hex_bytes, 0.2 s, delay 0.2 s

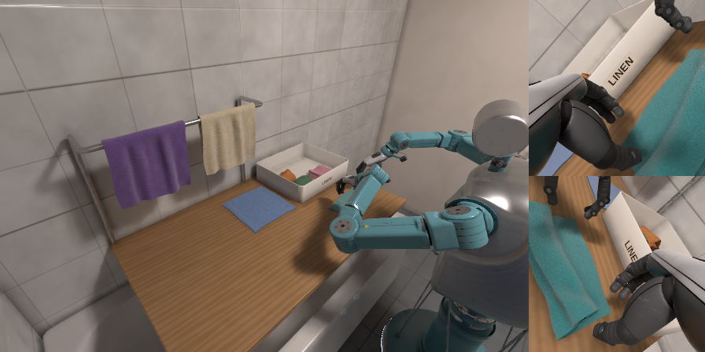R 501 674 1101, -3 100 0, -99 -3 10, 47, tips 15 16 125, 21 78 126, 4 78 126. L 360 685 964, -7 99 13, 48 15 -87, 48, tips 15 -14 125, 21 -77 125, 4 -78 125. Base. Camera 762, -1 51 86, 100 1 0

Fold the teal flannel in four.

86A7D78777F07EA94781A8008008008008008008008008007F18F78447927FA77C809800800800800800800800800800800800800
